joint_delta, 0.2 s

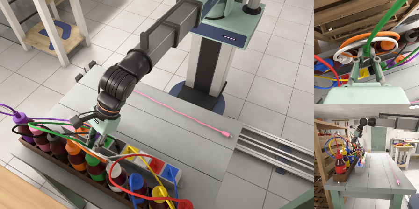R joints 0 95 145 144 -11 -62 18, 920 -40 1022, 55 -17 -82, -27 -96 2, 15. Torso joints 649. Base. Camera 1108 287 1666, -52 -29 -80, -48 88 -1

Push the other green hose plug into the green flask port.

R500484500500496513503485 B500500500
